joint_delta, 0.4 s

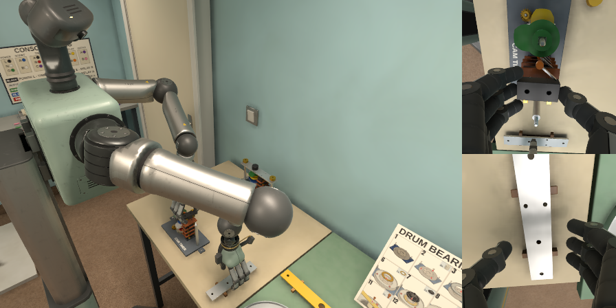R joints 77 59 -125 116 -49 -26 -131, 338 -316 57, 0 -2 -100, 1 -100 2, 65, tips 0 -42 145, 23 41 146, 0 41 147, -23 41 147. L joints 83 -1 -113 106 -69 -13 15, 337 -50 139, 0 0 -100, 100 0 0, 45, tips 0 31 145, 23 -27 146, 0 -32 147, -23 -27 146. Torso joints 941. Base. Camera -56 -811 939, 53 66 -53, 78 -62 0

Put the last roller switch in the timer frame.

R500500500500500500500501t500500500i500500500m500501500r500500500 L486490487479505490491485t500496499i500500500m500507499r500500500 B500500500
